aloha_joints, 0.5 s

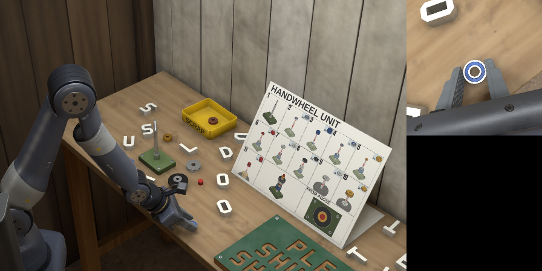R joints 77 36 117 -1 -14 1, 160 -446 838, 14 -62 -77, -98 -22 0, 30. Torso joints 458. Base. Camera -1140 -375 2153, 79 -6 -61, -8 -100 0
[1.352, 0.636, 2.046, -0.016, -0.237, 0.016, 0.27, 0.458, 0.000, 0.000, 0.000]

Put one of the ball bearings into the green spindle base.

[1.342, 0.508, 2.041, -0.026, -0.103, 0.027, 0.01, 0.458, 0.000, 0.000, 0.000]
